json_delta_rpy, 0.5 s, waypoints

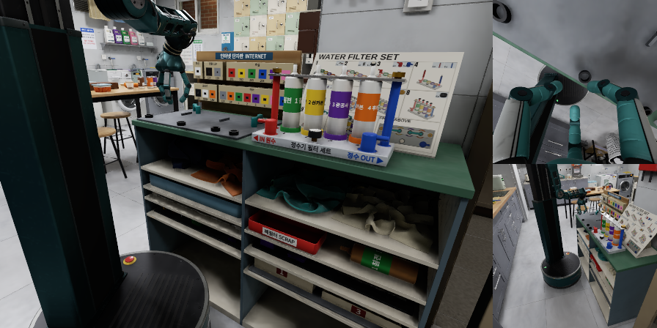R 97 318 862, -1 -1 -100, 88 -47 0, 46, tips 0 -32 153, 27 16 152, -27 16 152. Base. Camera 410 -639 983, -5 94 -35, 100 6 2

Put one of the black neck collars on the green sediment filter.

{"arm": {"position": {"x": 25.7, "y": -1.7, "z": -37.9}, "rotation": {"roll": 0.2, "pitch": -0.6, "yaw": -2.6}, "grip": 0.32, "thumb": {"thumb_x": 0.0, "thumb_y": 0.0, "thumb_z": -0.2}, "index": {"index_x": -0.1, "index_y": -0.3, "index_z": 0.0}, "middle": {"middle_x": 0.0, "middle_y": 0.5, "middle_z": 0.0}}}
